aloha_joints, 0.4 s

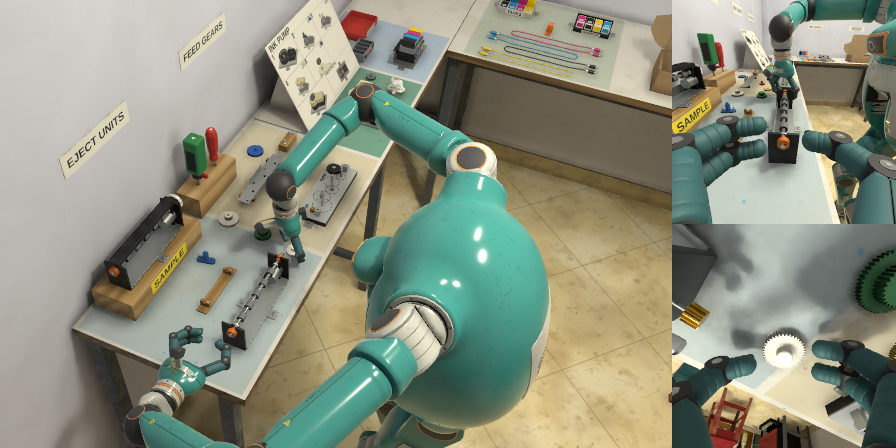R joints 91 48 -90 104 90 -80 119, 406 -134 865, -9 -13 -99, 71 -70 2, 48, tips 0 -33 130, 12 32 131, -12 32 131. L joints 49 86 -66 91 1 70 153, 404 264 994, 2 -99 -15, -100 -2 -1, 30, tips 0 24 129, 12 -23 131, -12 -23 131. Torso joints 481. Base. Camera -80 910 2149, 24 -65 -72, -92 -39 5
[0.859, 1.499, -1.152, 1.583, 0.012, 1.225, 2.667, 0.24, 0.000, 0.024, 0.129, 0.012, -0.023, 0.131, -0.012, -0.023, 0.131, 1.582, 0.836, -1.567, 1.813, 1.579, -1.397, 2.077, 0.38, 0.000, -0.033, 0.130, 0.012, 0.032, 0.131, -0.012, 0.032, 0.131, 0.481, 0.000, 0.000, 0.000]

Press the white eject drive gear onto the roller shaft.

[0.859, 1.499, -1.152, 1.583, 0.013, 1.225, 2.666, 0.24, 0.000, 0.025, 0.130, 0.012, -0.022, 0.131, -0.012, -0.023, 0.131, 1.559, 0.825, -1.577, 1.802, 1.552, -1.379, 2.078, 0.36, 0.000, -0.031, 0.130, 0.012, 0.030, 0.131, -0.012, 0.029, 0.131, 0.481, 0.000, 0.000, 0.000]
